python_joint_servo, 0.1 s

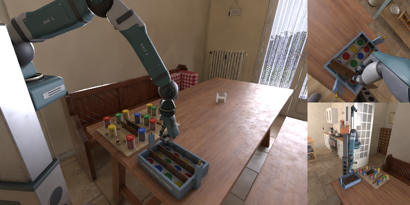R joints 83 60 91 30 48, 156 -492 886, 39 48 -79, -52 -59 -62, 0, tips 14 37 124, 24 50 126, 6 54 125. Torso joints 793. Base. Camera -438 -516 1303, 92 9 -39, 9 -100 -2
arm.servo_j([1.448, 1.051, 1.585, 0.531, 0.837])
arm.gripper.move(0.000)
arm.move_thumb(0.014, 0.037, 0.124)
arm.move_index(0.024, 0.050, 0.126)
arm.move_middle(0.006, 0.054, 0.125)
torso.move(0.793)
base.move(0.000, 0.000, 0.000)

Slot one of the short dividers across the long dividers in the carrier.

arm.servo_j([1.452, 1.139, 1.530, 0.502, 0.843])
arm.move_thumb(0.018, 0.052, 0.119)
arm.move_index(0.023, 0.045, 0.124)
arm.move_middle(0.006, 0.049, 0.123)
